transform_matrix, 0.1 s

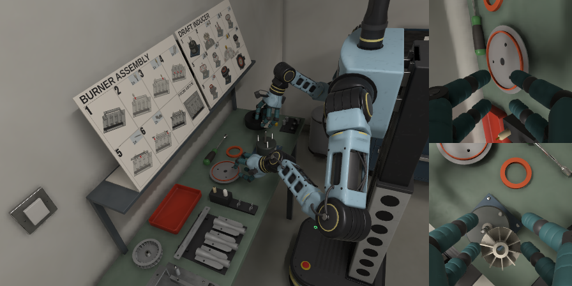R 398 -47 162, 31 28 -91, 68 -73 1, 44, tips 19 -31 131, 19 30 131, -19 31 131, -19 -31 131. L 410 188 93, 79 -23 -57, -55 15 -82, 20, tips 19 18 131, 19 -18 131, -19 -18 131, -19 18 131. Base. Camera 49 920 876, 42 -66 -62, -89 -44 -13
right matrix: 0.665 0.678 0.314 0.398 0.619 -0.735 0.276 -0.047 0.418 0.010 -0.908 0.162; gripper: 0.044; thumb: 0.019 -0.031 0.131; index: 0.019 0.030 0.131; middle: -0.019 0.031 0.131; ring: -0.019 -0.031 0.131
left matrix: -0.275 -0.554 0.786 0.410 -0.961 0.154 -0.228 0.188 0.005 -0.818 -0.575 0.093; gripper: 0.020; thumb: 0.019 0.018 0.131; index: 0.019 -0.018 0.131; middle: -0.019 -0.018 0.131; ring: -0.019 0.018 0.131
base: 0.000 0.000 0.000

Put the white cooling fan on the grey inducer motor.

right matrix: 0.529 0.810 0.252 0.392 0.735 -0.586 0.340 -0.023 0.424 0.006 -0.906 0.162; middle: -0.019 0.025 0.130; ring: -0.019 -0.026 0.131
